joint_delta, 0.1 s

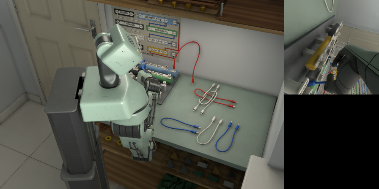R joints -78 19 99 24 -52 -96, 185 712 105, 48 77 -42, -84 54 1, 14, tips 23 33 128, 23 80 130, 8 52 89, -13 48 79. Torso joints 565. Base. Camera 136 -785 1249, -1 76 -65, 100 -3 -4

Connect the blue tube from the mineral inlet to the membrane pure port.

R471493541407470601500t500500500i500500500m500500499r500500501
